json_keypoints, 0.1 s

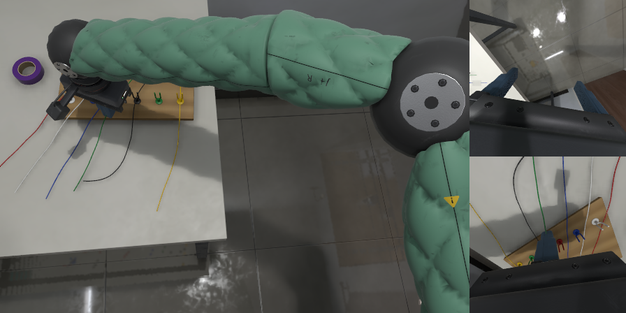R 908 -496 891, 0 1 -100, 97 22 1, 0. L 706 -15 1052, 0 0 -100, 0 100 0, 110. Camera 541 -307 1619, 13 -33 -94, -83 -55 8
{"right": {"points": [907.0, -496.4, 1011.0, 897.8, -498.0, 891.0, 917.3, -493.5, 891.1]}, "left": {"points": [706.1, -15.6, 1172.0, 705.9, 49.6, 1052.1, 705.9, -80.4, 1051.8]}}

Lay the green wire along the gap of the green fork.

{"right": {"points": [894.7, -508.6, 1035.2, 885.2, -511.7, 915.2, 904.3, -505.8, 915.2]}, "left": {"points": [706.6, -15.7, 1171.7, 706.3, 49.7, 1051.9, 706.3, -80.3, 1051.5]}}
